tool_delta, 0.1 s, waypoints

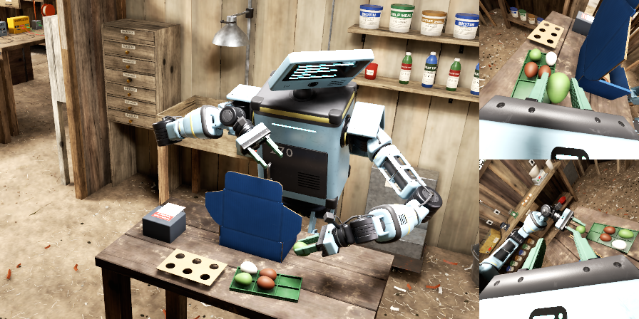R 129 669 1527, 63 45 -64, -78 40 -49, 55. L 228 903 1379, -84 49 26, 28 -2 96, 41. Base. Camera 1032, 2 40 91, 100 -4 0

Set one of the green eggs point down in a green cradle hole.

R460465549467502551500 L542554435487539505497 B500500500
